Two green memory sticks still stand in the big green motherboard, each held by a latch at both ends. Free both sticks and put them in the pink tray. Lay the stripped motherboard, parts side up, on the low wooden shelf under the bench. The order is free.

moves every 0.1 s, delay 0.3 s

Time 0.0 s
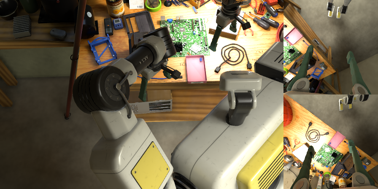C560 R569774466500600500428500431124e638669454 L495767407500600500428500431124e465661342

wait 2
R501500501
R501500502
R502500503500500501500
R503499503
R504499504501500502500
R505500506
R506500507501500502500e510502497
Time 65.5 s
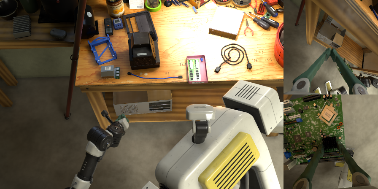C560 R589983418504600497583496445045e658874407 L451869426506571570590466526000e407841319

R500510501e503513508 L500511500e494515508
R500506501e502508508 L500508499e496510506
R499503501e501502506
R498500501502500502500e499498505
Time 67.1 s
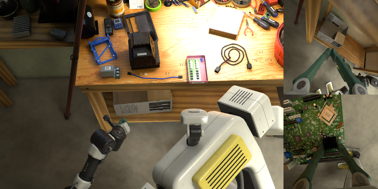C560 R582995419502600499581497441045e654889409 L451879426506571570591467526000e403853324

R461499516503513502500e466517493
R467498525504514502500e469513495
R477497533503515502500e473510498
R491497539503515502500e479506501
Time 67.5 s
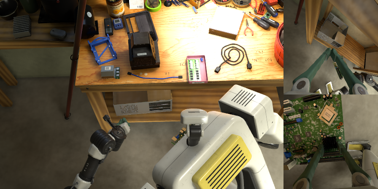C560 R564996421502600498571497430045e638901402 L451879426506571570591467526000e404853324

R502496543503513502500e485503503
R511495542503512501500e489501504
R516494541504511500500e492500506
R520495539503509500500e494500508
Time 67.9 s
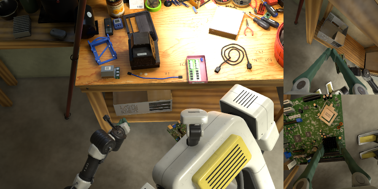C560 R554996434500600499554499416045e624907398 L451879426506571570591467526000e404853324

R521495539503508500500e495499511
R523495537503508499500e496498513
R524495537503508499500e498498514
R525495536503508500500e500497515
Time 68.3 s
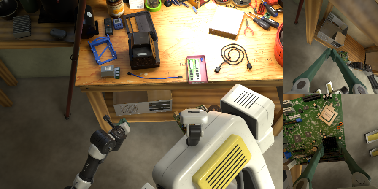C560 R561995452499600499539499408045e618909399 L451879426506571570591467526000e403853324

R525495536503508500500e501496518
R526495536503507499500e503495520
R526495537503507499500
R525496536503507499500
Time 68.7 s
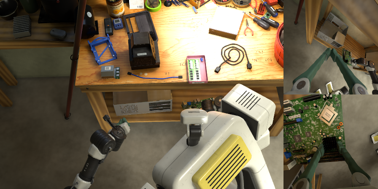C560 R572994468499600499528499404045e616909405 L451879426506571570591467526000e404853324

R523497534503507499500
R521497531502506499500
R517497526502505499500
R512497519502504499500
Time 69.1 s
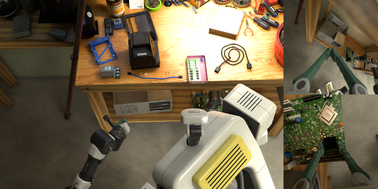C560 R584994483499600500517500401045e617907416 L451879426506571570591467526000e404853324

R508497511
R504497505
hold
R500497500502500499500
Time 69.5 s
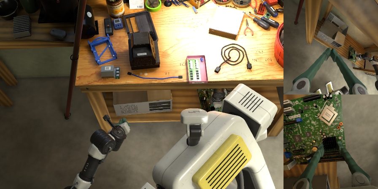C560 R592994494499600499509499400045e619904425 L451879426506571570591467526000e404853324

R500498500502501498500
hold
hold
R500498507
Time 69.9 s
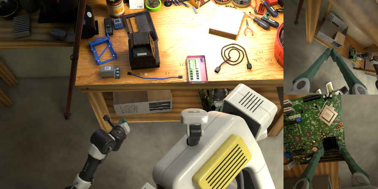C560 R593993495499600500508500400045e620904425 L451879426506571570591467526000e404853324

R501499514502502499500
R501500521502503499500
R501502524502504499500
R502502527502505499500
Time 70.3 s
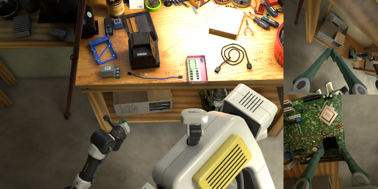C560 R593994496500600500508500400045e619904426 L451879426506571570591467526000e404853324

R501502524502504499500
R501503518503502499500
R501505510503501499500
R500507505
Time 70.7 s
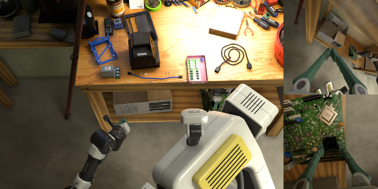C560 R593995506500600499501499400045e618901436 L451879426506571570591467526000e404853324

R500508502502501499500
R500509501
R501510500
R500509499
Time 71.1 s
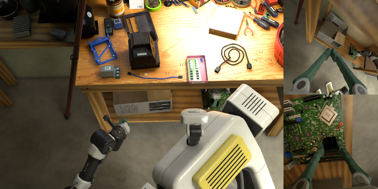C560 R594999512500600500499500400045e617899441 L451879426506571570591467526000e404853324

R501508499
R500508500
R500508500
R500508499
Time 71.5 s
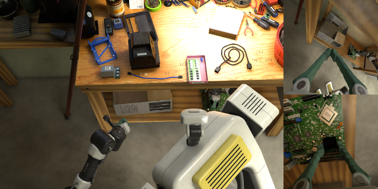C560 R594999512502600502499502400045e617899441 L451879426506571570591467526000e404853324

R500507499
R500507500
R500506500
hold
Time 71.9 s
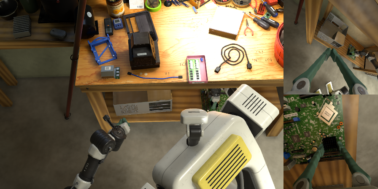C560 R594999512502600502499502400045e616898442 L451879426506571570591467526000e404853324

R500501500
hold
hold
R500502500498500501515
